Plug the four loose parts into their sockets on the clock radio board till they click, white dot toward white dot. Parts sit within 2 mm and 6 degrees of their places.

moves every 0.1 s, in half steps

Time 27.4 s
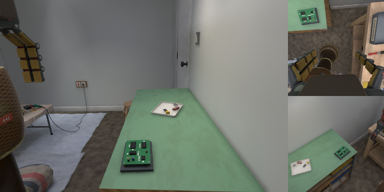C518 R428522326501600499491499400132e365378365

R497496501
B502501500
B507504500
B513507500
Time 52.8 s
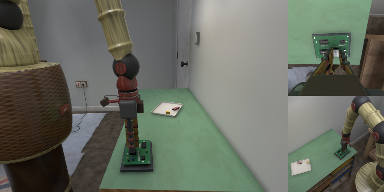C518 R482588373501600499499499400019e449420385

R497504501
R497506501
R497506501
R497506501
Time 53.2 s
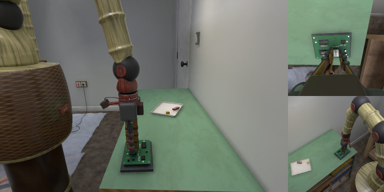C518 R482590373501600499499499400019e449421385

R498504499
hold
hold
R496502501
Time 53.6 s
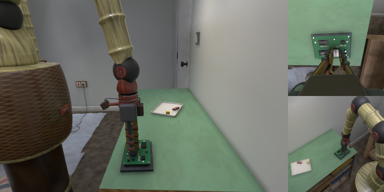C518 R482590373501600499499499400019e450422385

R495506503
R495512503
R493516502
R493518502
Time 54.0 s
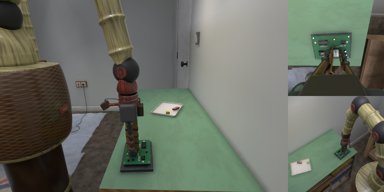C518 R482591373501600499499499400019e450422385

R491520503
hold
R491518503
R493512502
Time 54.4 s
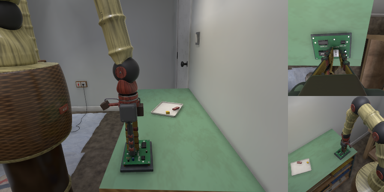C518 R482591373501600499499499400019e450423385

R495504503
R496498501
R497494501
R497492501
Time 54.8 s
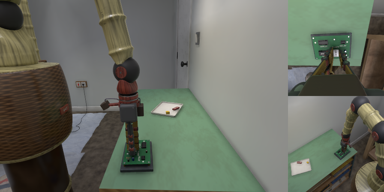C518 R482591373501600499499499400019e450422385

hold
hold
R497496501
hold
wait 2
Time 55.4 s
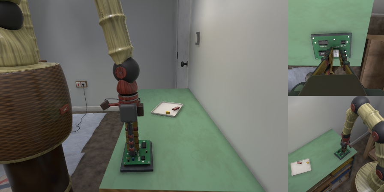C518 R482591373501600499499499400019e450422385

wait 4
R497496501500500500510
R497496501500500500507
hold
hold
hold
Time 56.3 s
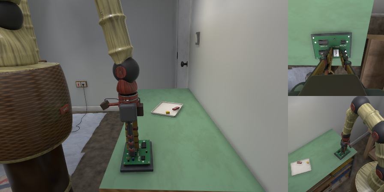C518 R482591373501600499499499400026e450422385

R500498500
R500496500
R498490499
R497480501
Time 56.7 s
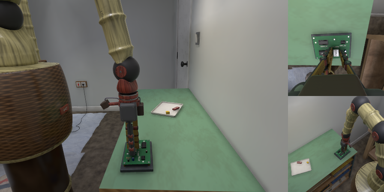C518 R482590373501600499499499400026e450422385

R500468506
R507464517500496500496
R519472544500492500500
R536484572500486500500
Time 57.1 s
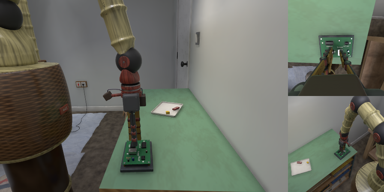C518 R486584380502600499503499400024e448417389

R551492596500482500500
R557496609502478501500
R558496613502478501500
R558496613503478499500
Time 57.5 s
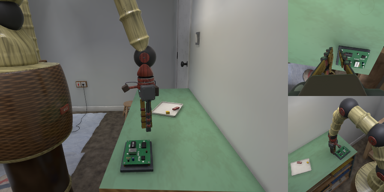C518 R499583403501600499519499402022e453418405

R559496611503478499500
R559496611503476499500
R559498611503476499500
R559496611503478499500
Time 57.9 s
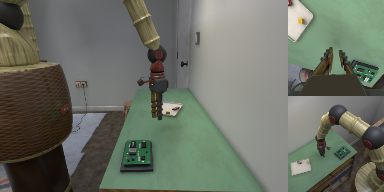C518 R512583428501600499536499407022e458423421

R559496611503478499500
R559496609503478499500
R557496609503478499500
R559496611503478499500
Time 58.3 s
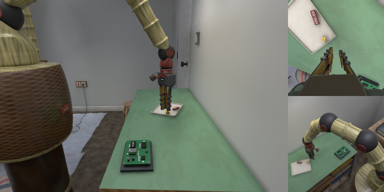C518 R525583453501600499551499414022e461430436

R559502611503476499500
R557510609503478499500
R552522599503480499500
R543530581503482499500
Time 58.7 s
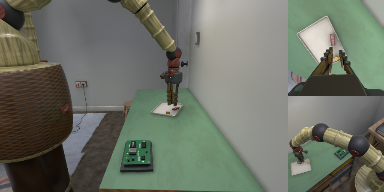C518 R538588476500600500564499424022e464444448

R526524550503488499500
R513512525
hold
R498496499
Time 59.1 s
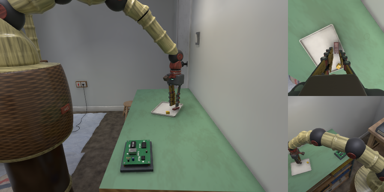C518 R541591481501600500567500426022e466452452

R499496497501500498500
hold
hold
hold
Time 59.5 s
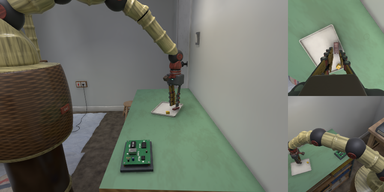C518 R541591482501600500567499426022e466452452

hold
R495494496
R496494494
hold
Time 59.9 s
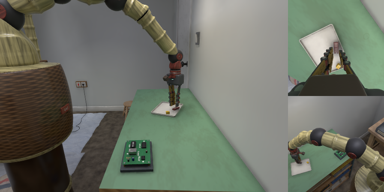C518 R541591481501600500567499426022e466451452

hold
hold
R498502499
R498510499
R497518497
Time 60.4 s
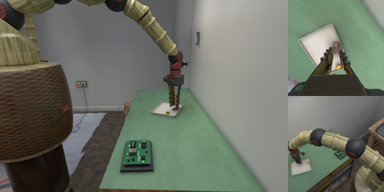C518 R541592481501600500567500426022e466453452

R499520497
R499514497
R498506499
R496500499
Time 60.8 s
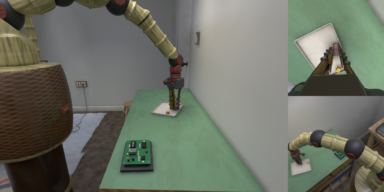C518 R541596481501600500567500426022e466456452

hold
hold
hold
R499496497500500500478
hold
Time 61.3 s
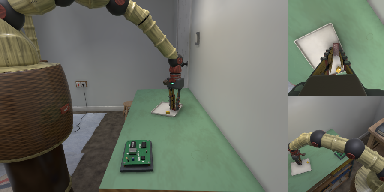C518 R541596481501600500567499426022e466456452

hold
R496496499
hold
hold
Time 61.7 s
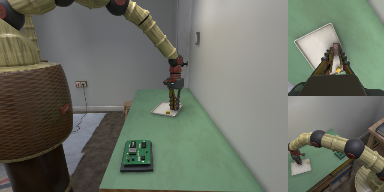C518 R541596481501600500567499426019e466456453

hold
hold
hold
hold
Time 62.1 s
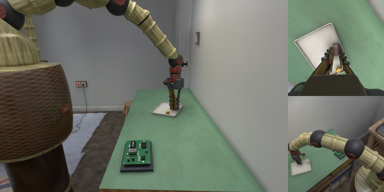C518 R541596481501600500567499426018e466456453

R499492497
R497482497
R496462494
R491446489500506500500
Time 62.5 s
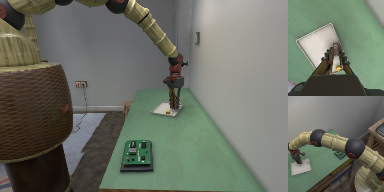C518 R541594481501600500567499426018e466453452

R481438462500526500500
R463444431500548500500
R448462401502568501500
R439480384501580503500
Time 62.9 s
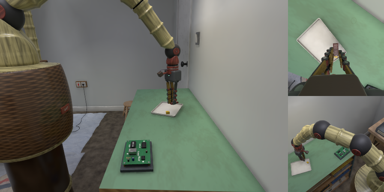C518 R536583471502600501546499411018e462436444

R437492377499586502500
R437496377497588501500
R434498378499588504500
R434496378499586502500
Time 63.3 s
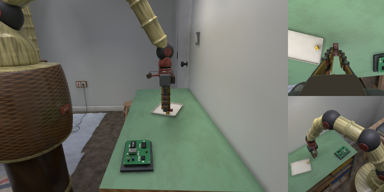C518 R522582444502600501482501402018e459426430

R435496376499586502500
R435498376499588502500
R435498376499588502500
R437498377497586501500
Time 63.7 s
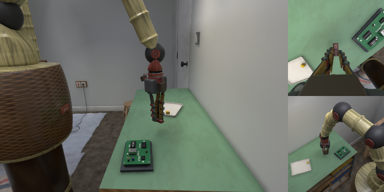C518 R508582417502600501425502434018e455420413

R438498379497584501500
R441502389497580501500
R456514414499560502500
R472526445499538502500
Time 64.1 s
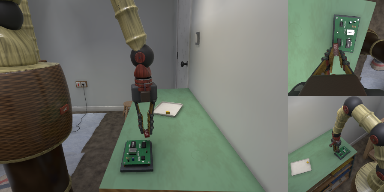C518 R494583391501600501400501492018e451418398

R485524474497520501500
R496516492
R500506500
hold
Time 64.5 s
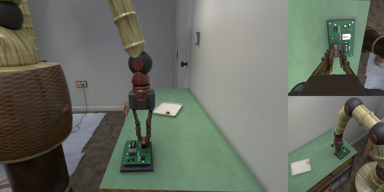C518 R493588387501600500400501501018e453421396

hold
hold
hold
hold
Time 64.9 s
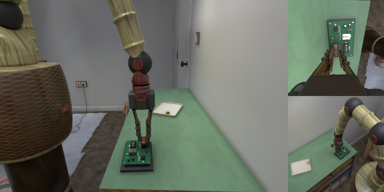C518 R493587387501600500400501501018e453421396

R499498502
hold
hold
hold
R498502499
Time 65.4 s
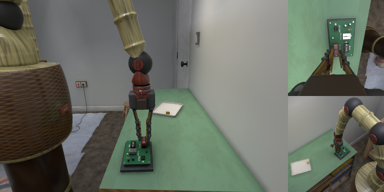C518 R493588388501600500400501501018e453421396

R496506499
R496508499
R498508499
R498506499
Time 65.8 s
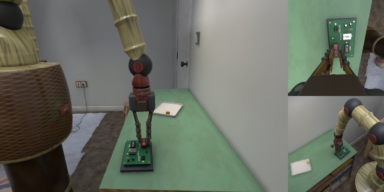C518 R493589388501600500400501501018e454423396

R496504499
hold
hold
hold
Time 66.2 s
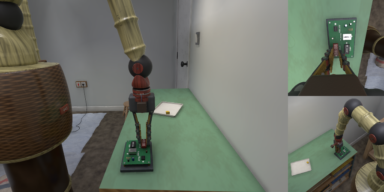C518 R493590387501600500400501501018e454424396

R496504501
R496506501
R494512500
R494516500
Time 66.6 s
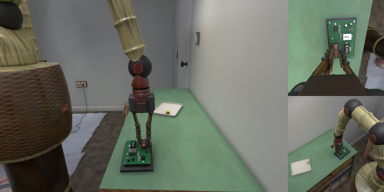C518 R493591387501600499400501501018e454424396

R493516502
R491518501
hold
hold
R494512500
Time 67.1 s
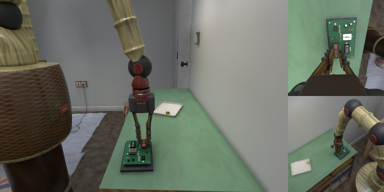C518 R493591387501600499400501501018e454424396

R496504501
R496498501
R497494501
hold
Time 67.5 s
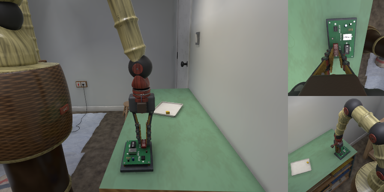C518 R493591387501600500400501501018e454424395

hold
R496496501
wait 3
R496496501500500500510
R496496501500500500507
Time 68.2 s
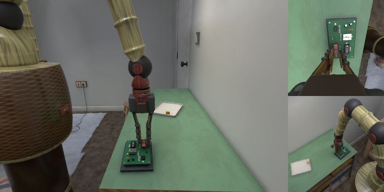C518 R493591387501600500400501501018e454424395

hold
hold
hold
hold
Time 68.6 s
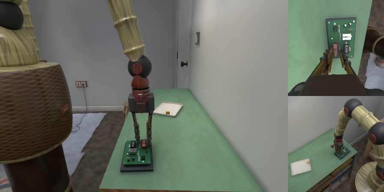C518 R492590388501600500400501501025e454424395

R500494500
R501488498
R501478503500498500500
R501468509500494500500
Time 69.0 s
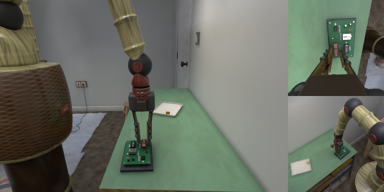C518 R493589387501600500400501501025e453422396

R510464526500484500503
R525474559500462500500
R538486590500444500500
R548494612500432500500
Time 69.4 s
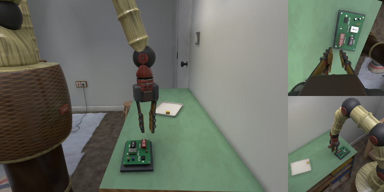C518 R496584397501600500402501480025e453419405

R554496620500424500503
R551498623500422500500
R551496622503422499500
R551496622503422499500
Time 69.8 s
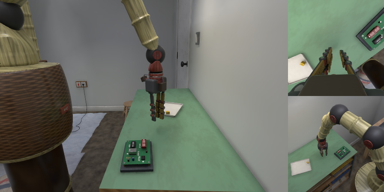C518 R510583426501600499433500426028e457423422

R552498620503422499500
R551502622503422499500
R551510617503424499500
R547524608503430499500
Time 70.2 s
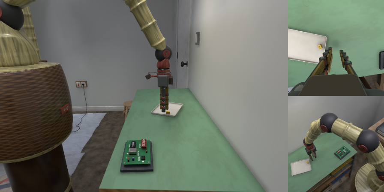C518 R522585453501600499485499401028e460431438

R539530588503442499500
R524524556503462499500
R511512525503482499500
hold
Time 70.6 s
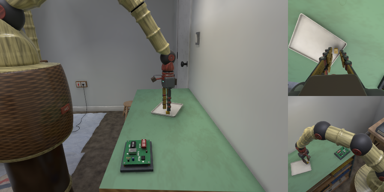C518 R528591467501600500516499401028e462440446

R497496497
R497496497501500498500
R498498499
hold
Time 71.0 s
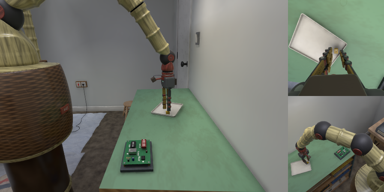C518 R528591467502600500517500401028e462440446

R499500497500502500500
R499502497500506500500
R497508497500508500500
R497512497500506500500
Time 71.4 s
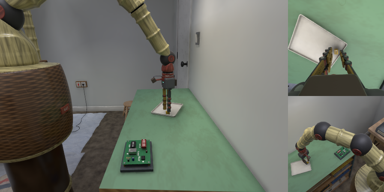C518 R528592467501600500513500401028e463441446

R499514497500502500472
R500508500
R498502499
hold
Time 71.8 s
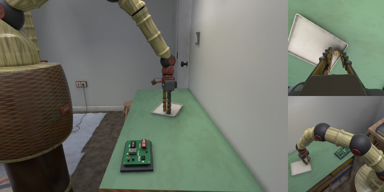C518 R528595467501600500512500401027e463444446

hold
hold
hold
hold
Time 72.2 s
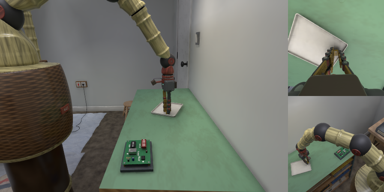C518 R528595467501600500512500401014e463444446

hold
hold
hold
R497496497
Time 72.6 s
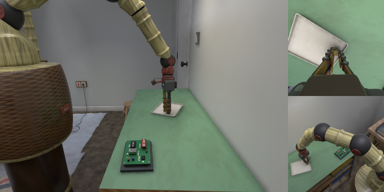C518 R528595467501600500512500401014e463444446

hold
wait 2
R496490499
R497482497500502500500
R495464488500506500500
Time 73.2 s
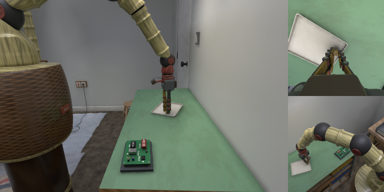C518 R528594467501600500512500401014e463442446

R490448474500512500500
R477440442500526500500
R464444409500542500500
R458462383502554501500
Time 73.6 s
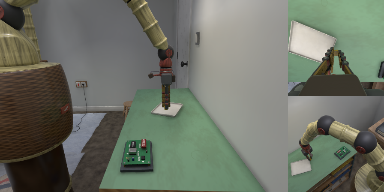C518 R525584458502600500497500400014e459429438

R456480375501560503500
R453492371499562502500
R454494374497562501500
R452498373497560501500
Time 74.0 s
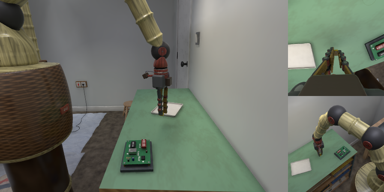C518 R514580427502600501448501414014e457422422

R452498373497560501500
R453498371499562502500
R454496370499562502500
R453498371497560501500
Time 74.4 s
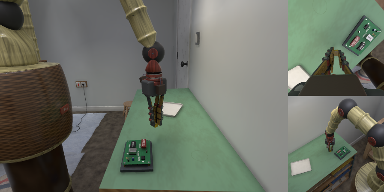C518 R504580400501600501415501447014e453418404

R455498372498560499500
R454500376497560501500
R457504385497556501500
R469514414497542501500
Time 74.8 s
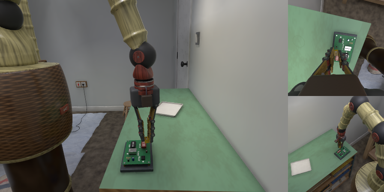C518 R494581373501600500401501488014e449418387

R480526445498526499500
R492524474498512499500
R498516493
R499504502
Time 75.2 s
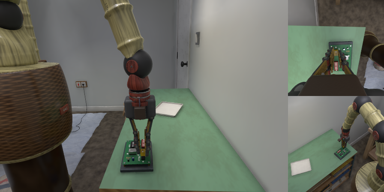C518 R492586365501600500400501501014e449422382

hold
hold
hold
hold
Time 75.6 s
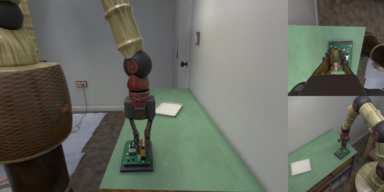C518 R492586365501600500400501500014e449422382

R500498500
R501498503
hold
R499498502
